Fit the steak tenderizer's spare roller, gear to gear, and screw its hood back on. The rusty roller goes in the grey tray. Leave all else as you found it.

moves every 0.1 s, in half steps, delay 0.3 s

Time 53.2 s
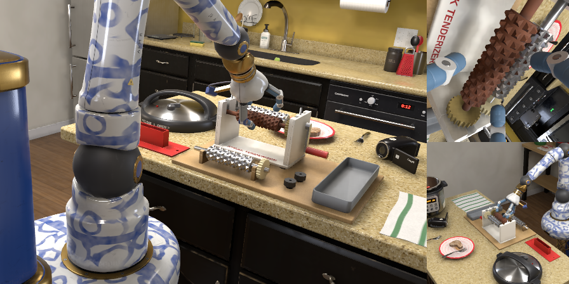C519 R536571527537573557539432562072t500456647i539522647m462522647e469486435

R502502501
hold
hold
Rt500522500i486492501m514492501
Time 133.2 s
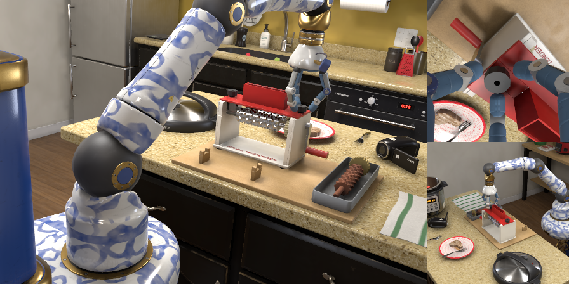C519 R560562521500600500402500522035t500474646i522513647m478513646e504507462

Rt500502500i497498500m502499500
Rt500504500i495497500m504498500
Rt500504500m504498500
Rt500504500i495497500m504498500
Rt500504500i495497500m504498500
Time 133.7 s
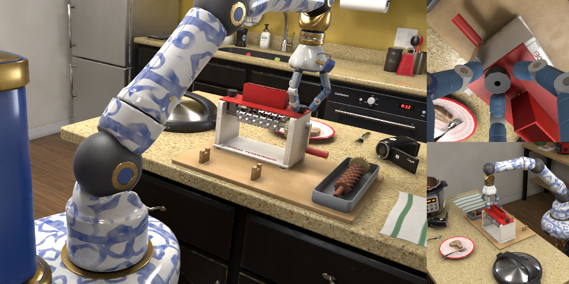C519 R560562521500600500402500520033t500475646i521512647m478512646e504507462

Rt500504500i495497500m501500500
Rt500501500i498499499m501499499
Rt500505497i491495495m509495496
Rt500511495i484490491m516491492
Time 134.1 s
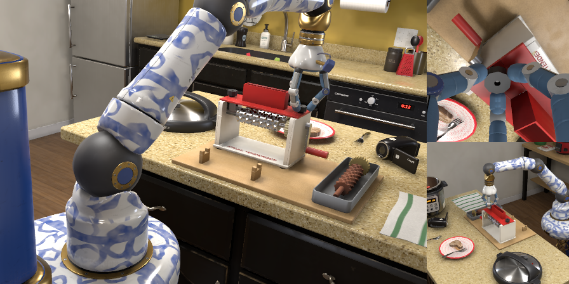C519 R560562521500600500402500520023t500481646i515510647m482510646e504506462

Rt500511495
R500498500500504500500i485491492
R500498500500522500500
R500498500500544500500t500511495i485491491m514491492
R500498500500554500500i484492491m514490492
R500498500500556500500t500513494i481492489m515487491
R499498497500558500500t500514493i478492488m515485490
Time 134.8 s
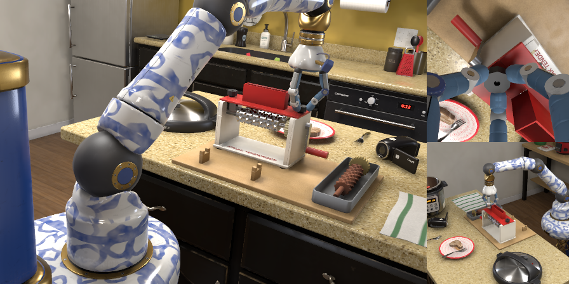C519 R560562521500600500405500531021t500481646i516508647m484511646e503507463

R499498497500554500500t500515493i476492487
R498498499500482500500i476493487m515484490
Rm514483490
hold
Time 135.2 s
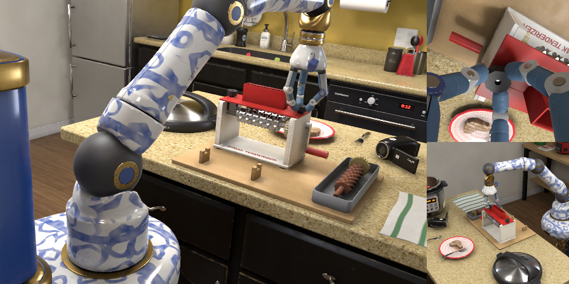C519 R560562521500600500425500566021t500481646i517506647m486512646e503507464

hold
R500498500500502500500
Rt500509496i486495493m510491494
Rt500502499i497499499m502498499
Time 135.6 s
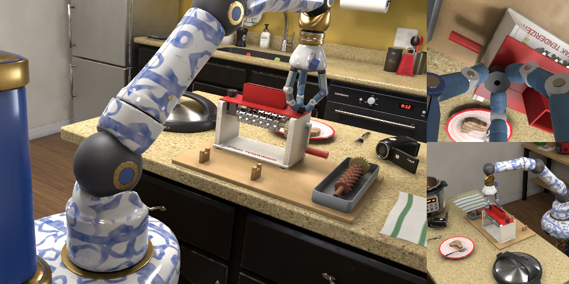C519 R560562521500600500417500556021t500481646i516508647m484510646e503507464

Rt500499500i501500500m499500500
Rt500499500i501501500m499500500
R500500500t500498500i501501500m498500500
Rt500498500i501502500m498501500
Rt500495500i505504500m495502500
Rm496502500
Rt500498500i503503499m497501500
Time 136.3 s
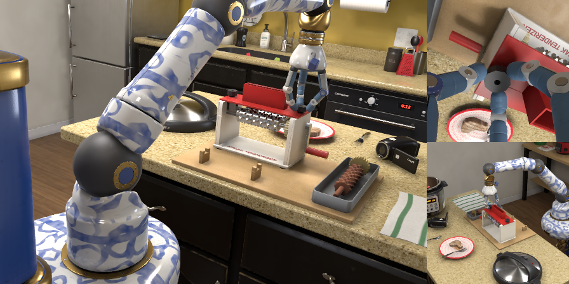C519 R560562521500600500417500556027t500478646i519509647m482511646e503507464

hold
Ri500501500
hold
hold
R499464497507502497500t500495500i504502500m496502500
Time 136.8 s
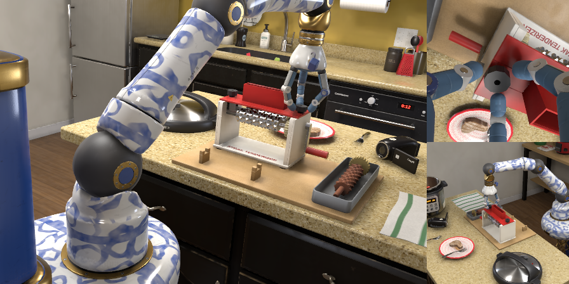C519 R560562521500600500417500557035t500475646i523513647m478513647e503507464

R496432492513506494500t500489500i509505500m491505500
R483420472521510490500t500485500i513508500m487508500
R471428457526512486500t500487500i512507500m488507500
R461438440529512486500
R456454430530512487500
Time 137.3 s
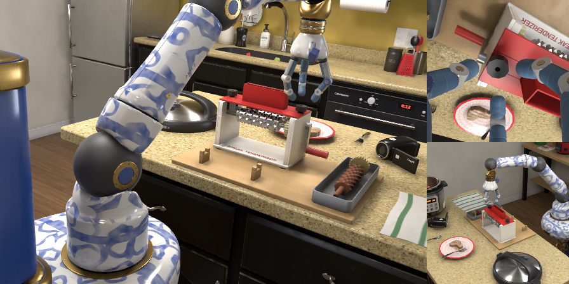C519 R559551519504600509420498560053t500465647i530517647m471517647e498501457

R452474425530512487500
R448486422529512486500
R448488422529510486500
R447486424528510487500
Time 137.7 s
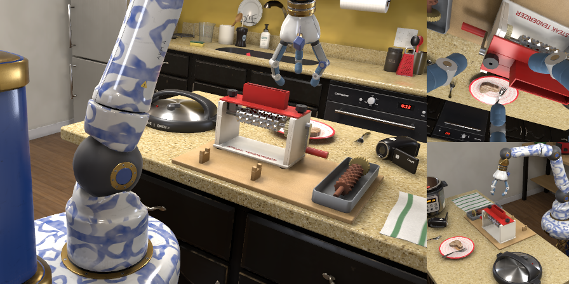C519 R550541506517594530425493566070t500457647i537521647m463521647e477487435

R453482430521510490500
R461482440514506493500
R477488466507502497500
R493496488
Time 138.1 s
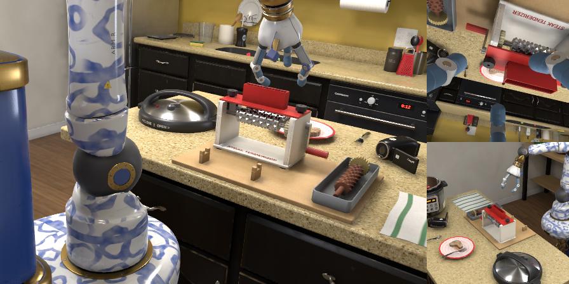C519 R540537490530584546430487570070t500457647i537521647m463522647e453486417

hold
hold
hold
hold
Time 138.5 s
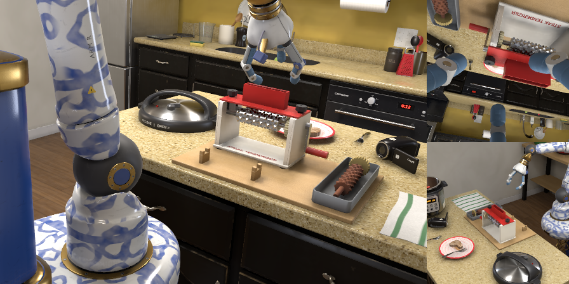C519 R537536486531582549430485570070t500457647i537521647m463522647e448487413

hold
R500500500
hold
hold
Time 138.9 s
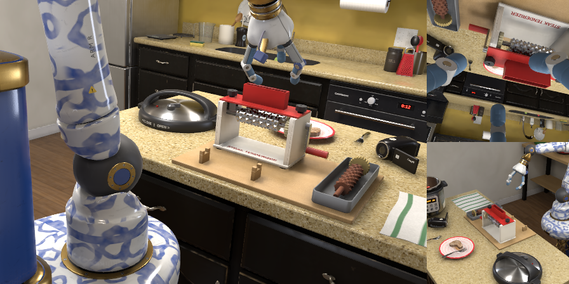C519 R537536486531582548430485570070t500457647i537521647m463522647e448487413

hold
hold
hold
hold
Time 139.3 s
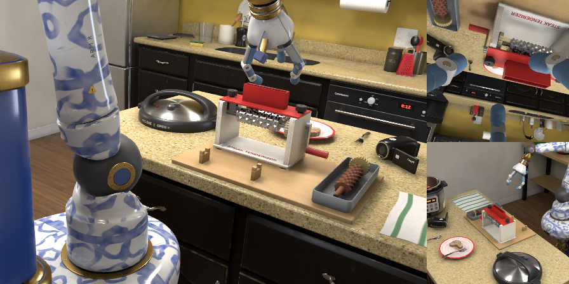C519 R537536486531582548430485570070t500457647i537521647m463522647e448487413

done
